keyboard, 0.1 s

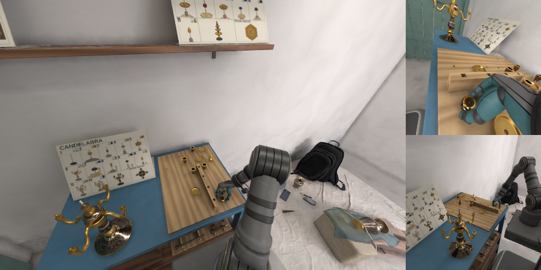R 97 683 379, -18 91 -38, -91 -1 41, 19, tips 13 14 104, 13 56 105, 6 36 62. Base. Camera 707, 0 59 81, 100 0 0

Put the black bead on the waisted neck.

> x17 thumb 0 4 -1 index 0 -3 -2 middle 0 0 -1
